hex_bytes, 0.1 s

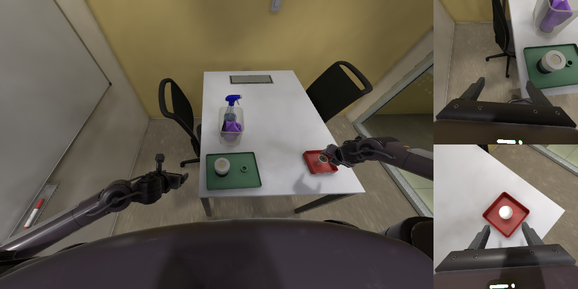R 562 624 347, 34 86 38, 75 0 -66, 70. L -183 596 248, 8 82 57, 99 0 -14, 92. Base. Head -5 56. Camera 785, 0 83 56, 100 0 0

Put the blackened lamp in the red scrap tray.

done
